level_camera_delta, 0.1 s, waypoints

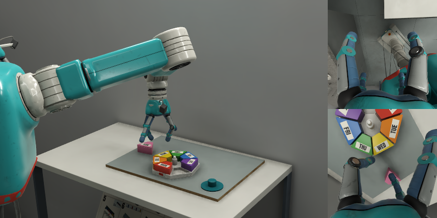R -29 542 1375, 2 99 -16, -84 10 53, 47, tips 0 -30 123, 96 0 108, 0 31 123, -95 0 110. L -530 340 1357, 0 100 0, 100 1 10, 126, tips 0 73 123, 73 0 123, 0 -73 123, -73 0 123. Base. Camera 621, -1 31 95, 100 3 0

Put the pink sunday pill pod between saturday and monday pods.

R481499524497425501501t500500500i499500501m500500500r498500498 L500500500500501500500 B500500500
